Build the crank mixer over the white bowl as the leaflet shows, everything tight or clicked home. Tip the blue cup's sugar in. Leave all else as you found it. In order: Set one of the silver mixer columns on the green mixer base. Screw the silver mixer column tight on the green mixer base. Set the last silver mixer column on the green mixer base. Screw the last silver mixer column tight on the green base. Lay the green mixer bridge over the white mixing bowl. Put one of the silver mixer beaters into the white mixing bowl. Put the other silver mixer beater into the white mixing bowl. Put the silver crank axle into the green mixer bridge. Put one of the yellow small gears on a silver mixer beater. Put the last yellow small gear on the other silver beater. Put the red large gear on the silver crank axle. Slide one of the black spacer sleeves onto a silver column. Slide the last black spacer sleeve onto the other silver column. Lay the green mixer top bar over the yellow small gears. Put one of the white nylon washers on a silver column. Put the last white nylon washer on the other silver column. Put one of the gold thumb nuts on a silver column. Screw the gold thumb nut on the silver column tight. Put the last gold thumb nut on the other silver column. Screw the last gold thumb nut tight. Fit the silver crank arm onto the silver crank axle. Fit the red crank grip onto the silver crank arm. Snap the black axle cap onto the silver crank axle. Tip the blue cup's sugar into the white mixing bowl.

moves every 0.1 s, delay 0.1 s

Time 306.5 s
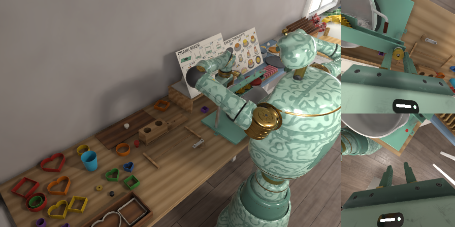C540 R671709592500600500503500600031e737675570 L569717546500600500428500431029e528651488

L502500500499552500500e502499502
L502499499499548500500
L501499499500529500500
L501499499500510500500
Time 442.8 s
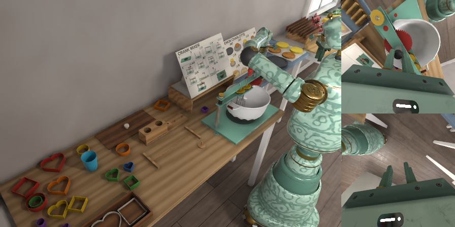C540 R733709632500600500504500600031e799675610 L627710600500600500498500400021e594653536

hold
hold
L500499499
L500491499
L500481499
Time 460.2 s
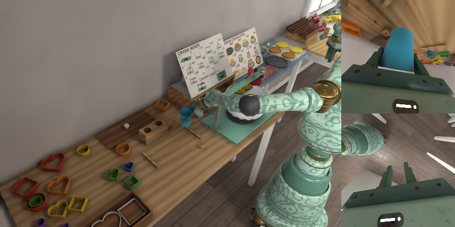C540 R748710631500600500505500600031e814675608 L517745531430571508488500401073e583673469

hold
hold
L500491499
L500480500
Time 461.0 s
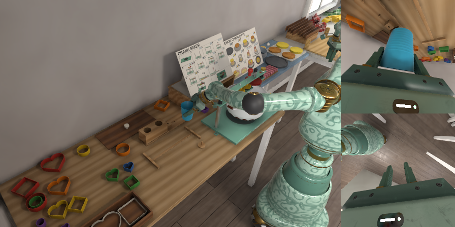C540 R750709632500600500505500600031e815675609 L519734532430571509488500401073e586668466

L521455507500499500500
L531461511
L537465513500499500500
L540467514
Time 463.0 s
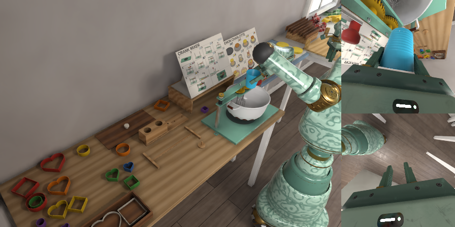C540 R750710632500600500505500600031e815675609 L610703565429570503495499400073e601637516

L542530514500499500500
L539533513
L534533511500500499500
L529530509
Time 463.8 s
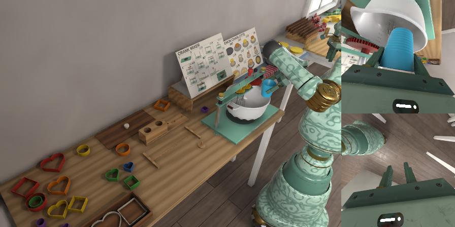C540 R750709632500600500505500600031e815674609 L638726575429570502497500400073e622650545

hold
L500499500
hold
hold
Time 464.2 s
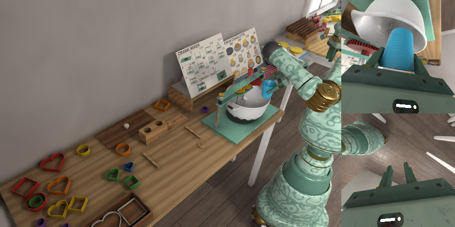C540 R750709632500600500505500600031e815674609 L638726575429571502496500400073e622650545

L502499500503499493500
L505498501505499486500
L505499501505500484500
L505500501505500483500
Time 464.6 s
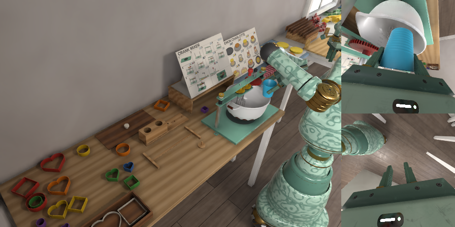C540 R750710632500600500505500600031e815674609 L639726575435576504497503400073e617651542

L507501502507500477500
L508502502509500470500
L506503501510500467500e455545452
L505505501510500467500
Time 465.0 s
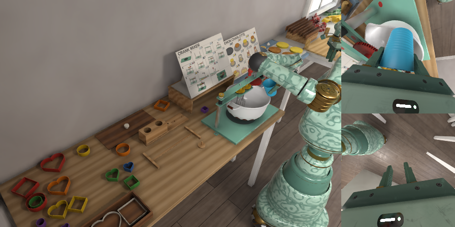C540 R750710632500600500505501600031e815675609 L642726576461591513499514401073e601660530

L504509501510500468500
L504512501511500467500
L502511499511500467500
L499508498510500469500
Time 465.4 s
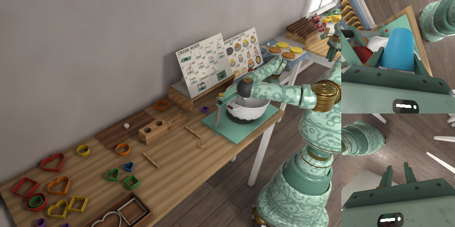C540 R750709632500600500505500600031e815675609 L645730577515594530512528405073e588683506

L498505499508500474500
L498501500506500480500
L499498499506500483500
L499497499505499483500
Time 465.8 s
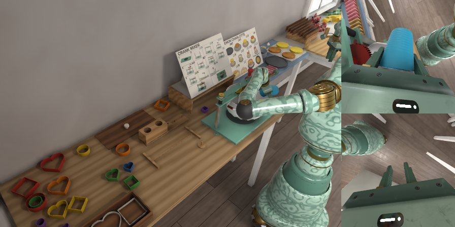C540 R750709632500600500505500600031e815675609 L644732576547579540523533408073e588697488

L497497499505500484500
L497496499505500484500
L497494499505500484500
L497492498505500484500
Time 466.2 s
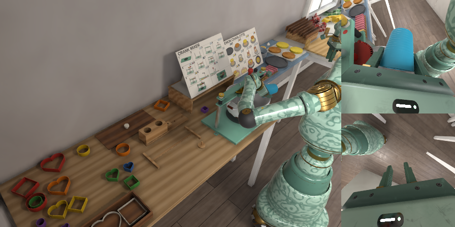C540 R750709632500600500505500600031e815675609 L643730576566559547533534412073e590703480

L496490498506500484500
L495487498506500483500
L495484498505500483500
L496482499505500484500
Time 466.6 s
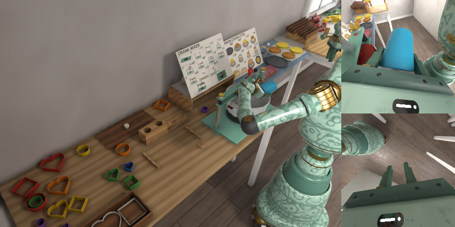C540 R750709632500600500505500600031e815675609 L641726575578536551541532415073e593708475

L496481499505500484500
L495479498505500483500
L495478498505500483500
L495479498505500485500
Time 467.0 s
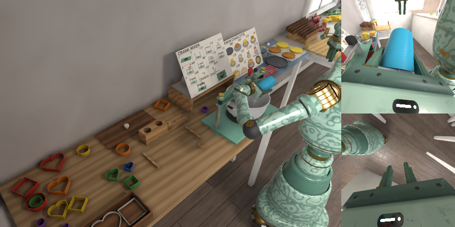C540 R750709632500600500505500600031e815675609 L638717575584512553549527417073e596713473

L497487499503500491500
hold
hold
hold
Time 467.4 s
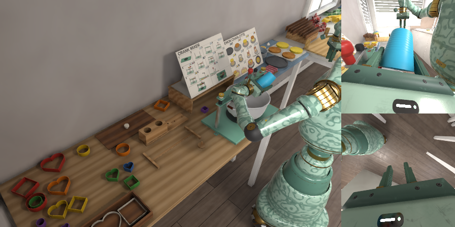C540 R750709632500600500505500600031e815675609 L637712574585497553552524418073e597716473

hold
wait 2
L501501499500500501500
L503509500498500507500
L506519501495500514500
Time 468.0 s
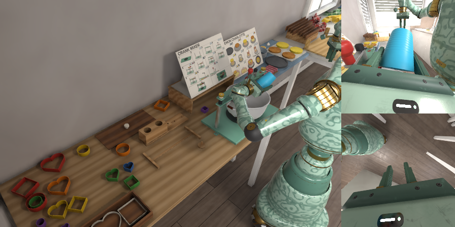C540 R750709632500600500505500600031e815675609 L637712574585497553552524418073e597716473

L509530502492500523500
L510535503491500529500
L509531503490500532500
L508523502489500533500
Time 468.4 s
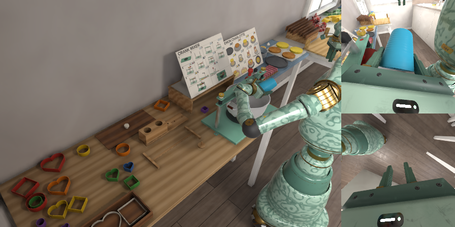C540 R750709632500600500505500600031e815675609 L640722575582524552545530416073e594710475

L506514501490500533500
L505508501490500533500
L504503502490500533500
L502499502490500533500
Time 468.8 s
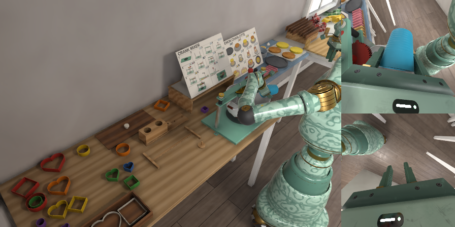C540 R750709632500600500505500600031e815675609 L644732576555572543526534410073e588698485

L500492501490500533500
L499487500489500533500
L498488499489500533500
L497491499490500533500
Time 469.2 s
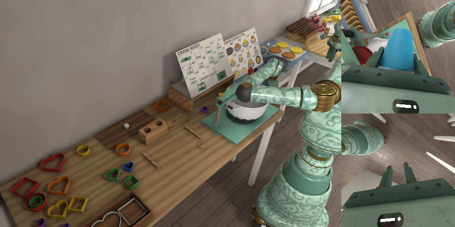C540 R750709632500600500505500600031e815675609 L644729577512595529510528405073e588680508

L495493498490500533500
L493494497489500533500
L492496497489500533500
L492498497489500531500
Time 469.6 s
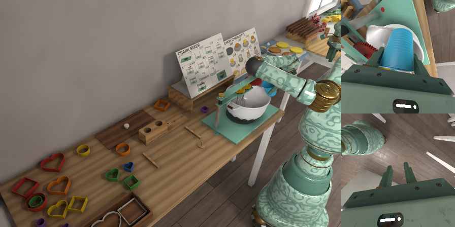C540 R750709632500600500505500600031e815675609 L642727576470594516501517402073e602659531

L493500497491500525500
L495501497494500518500
L498500498497500510500
hold
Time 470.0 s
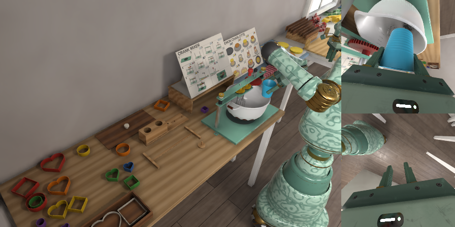C540 R750710632500600500505500600031e815675609 L638726575431573503497501400073e621649544

hold
hold
hold
hold
L501501499
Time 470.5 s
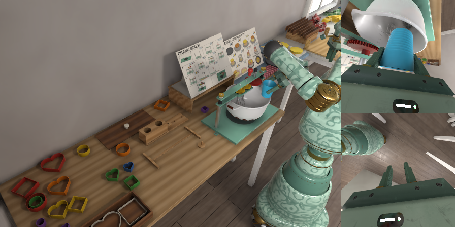C540 R750709632500600500505500600031e815675609 L638726575429571502497500400073e623649545

hold
hold
hold
L496492499
L492482498
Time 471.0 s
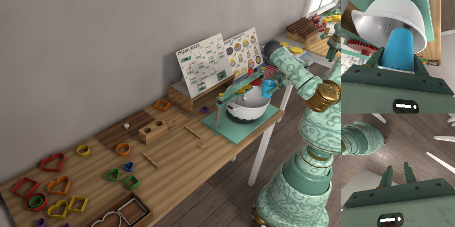C540 R750709632500600500505500600031e815675609 L639727575429571502497500400073e623649546

L486471497e488479483
L480462496499500500500e485473476
L477457495e485470471
L476455495500500501500e486470468
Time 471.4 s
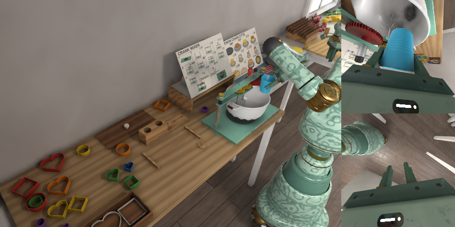C540 R750709632500600500505500600031e815674609 L634717574430571503497500400073e618640538

L473456495500501501500
L468462493
L459477491
L452492490
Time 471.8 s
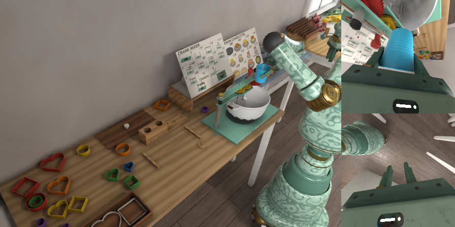C540 R750710632500600500505500600031e815675609 L620696571430571503495500400073e612628522

L449500490500501501500
L449503490
L449503490500501500500e477512466
L449503490500501500500
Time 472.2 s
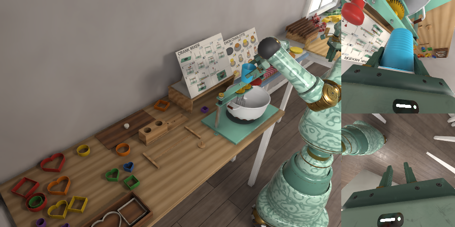C540 R750709632500600500505500600031e815675609 L601694567430571504495500400073e602629507

L448504490500501501500
L448504490501501501500
L449503490
L448503490500501501500
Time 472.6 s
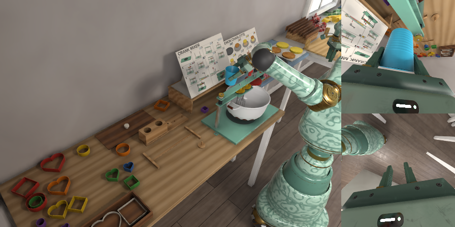C540 R750709632500600500505500600031e815675609 L576696562430571505493500400073e594635493

L448505490500502501500
L449506490
L450512490
L453518491500501500500
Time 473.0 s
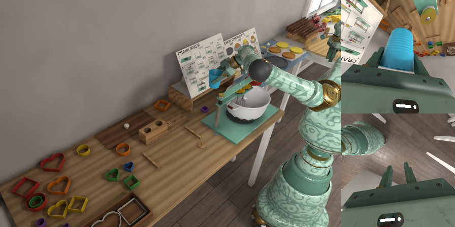C540 R750709632500600500505500600031e815675609 L553698557430571506491500400073e590642484

L454522491
L455525491500501501500
L455526492
L456526492500502501500
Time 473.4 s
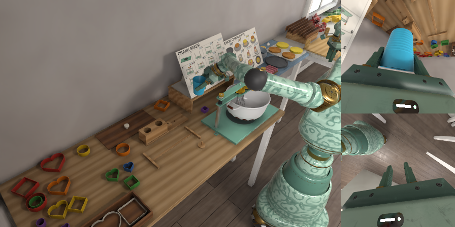C540 R750709632500600500505500600031e815675609 L535706553430571507490500400073e587650481

L459529492
L462534492
L471541495
L479546497
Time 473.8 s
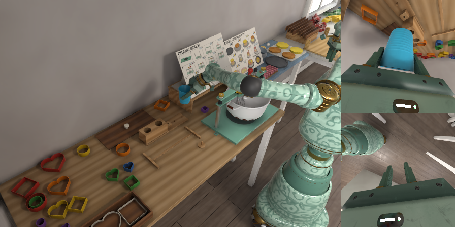C540 R750709632500600500505500600031e815675609 L514721549430571508489499401073e585660484

L487546498501501500500
L492541499
L495531499
L498520500
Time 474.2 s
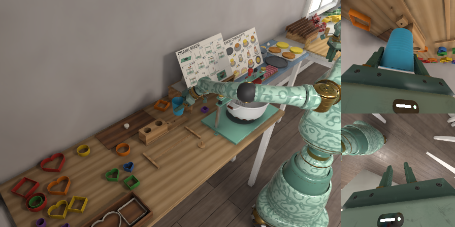C540 R750709632500600500505500600031e815675609 L506740547430571509488500401073e584672489

L500510501
hold
hold
hold
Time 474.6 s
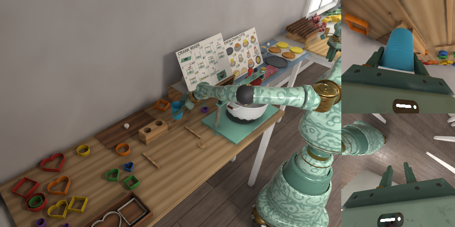C540 R750709632500600500505500600031e815675609 L505745547430571509488500401073e584676491

hold
hold
L500499500
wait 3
B501503500
B502510500
B502517500
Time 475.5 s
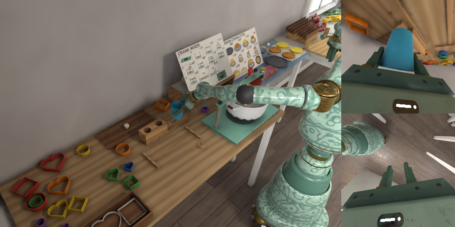C540 R750710632500600500505500600031e815675608 L505745548430571509488500401073e584676491

B504524500
B505530500
B506536500
B507542500
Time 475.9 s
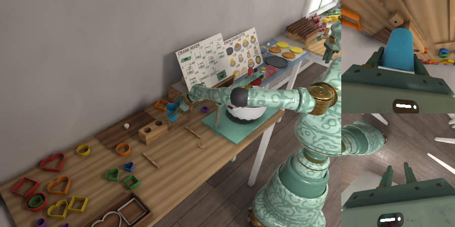C540 R741709626500600500505500600031e806675603 L496745542430571509488500401073e575676485

B508547501
B509552501
B510556500
B510559500
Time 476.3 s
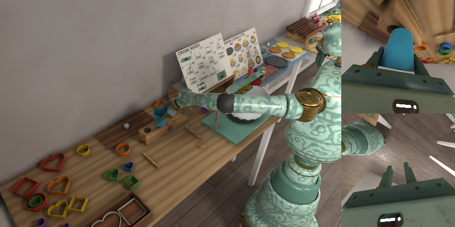C540 R723710614500600500505500600031e788675591 L479745530430571509488500401073e558676474

B510562500
B511564500
B511565501
B511565501
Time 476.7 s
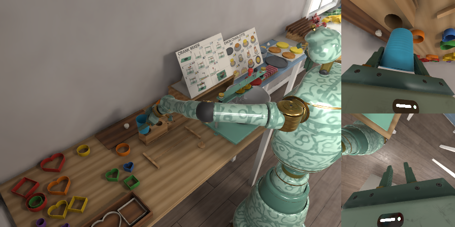C540 R703710601500600500505500600031e765675576 L459745517430571509488500401073e535676459

B511564500
B511562500
B510561500
B510558500
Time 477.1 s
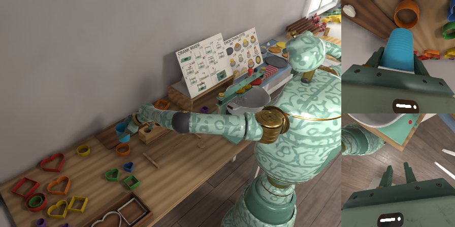C540 R676709583500600500504500600031e741675561 L431745499430571509488500401073e511676443

B509554501
B508550501
B508545500
B507540500
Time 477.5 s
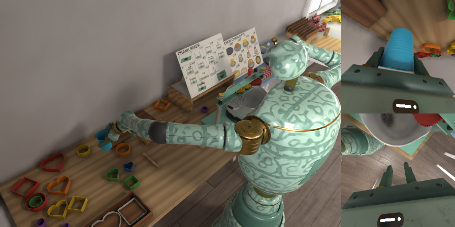C540 R655709570500600500504500600031e721675548 L411746485430571509488501401073e490676429

B506533500
B505527500
B503521500
B502514500
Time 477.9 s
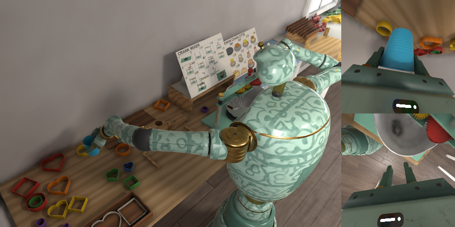C540 R642709562500600500504500600031e707675539 L398745476430571509488501401073e477676420

hold
hold
hold
hold
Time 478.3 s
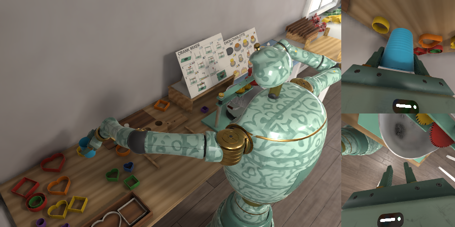C540 R639709560500600500504500600031e704675537 L395745474430571509488500401073e474676418

hold
hold
hold
L499506498
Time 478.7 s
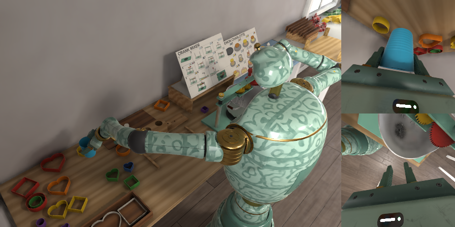C540 R639709560500600500504500600031e704675537 L395745474430571509488500401073e474676418

L497515495
L496525492
L495531490
L497533492500499501500
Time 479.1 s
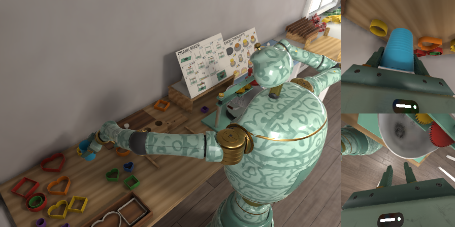C540 R639709560500600500504500600031e705675537 L394750473430571509488500401073e475680419

L499532496
L500524499
L500515500
L500508500
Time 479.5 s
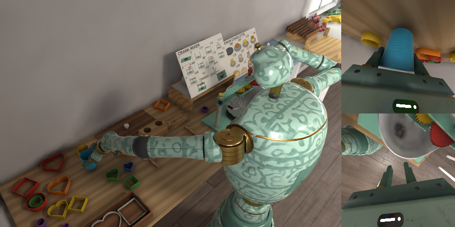C540 R639709560500600500504500600031e705675537 L393765471429570508489500401073e477690424

L501505500
L500503499
L500503499
L501502500
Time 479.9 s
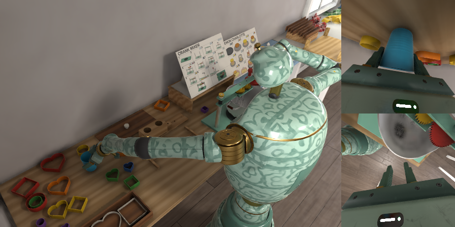C540 R639709560500600500504500600031e705675537 L393768471429570508489500401073e478692425

hold
hold
R508499497500505500500 L500501500500500499531
R517499493500511500500 L501498500
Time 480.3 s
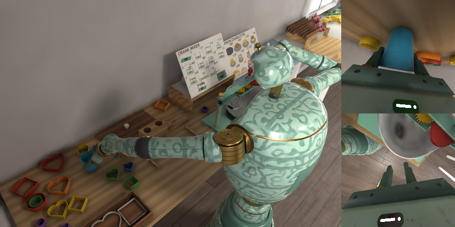C540 R639709560500600500504500600031e705675537 L392768471429570508489500401073e478692425

R528498489500517500500 L501487500
R537498486500522500500 L500474499
R539498484500523500500e518510456 L500465499
R536498485500522499500e515505457 L500462499
